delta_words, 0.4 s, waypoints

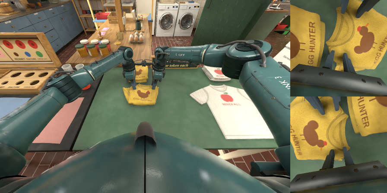R 53 431 452, -15 99 -8, 0 8 100, 27. L -68 435 455, 14 99 -9, 1 -9 -100, 27. Base. Head 0 50. Camera 456, 0 77 64, 100 0 0

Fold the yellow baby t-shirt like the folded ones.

R down 4 tipaway 0 L right 1 down 3 tipaway 1 B500500500
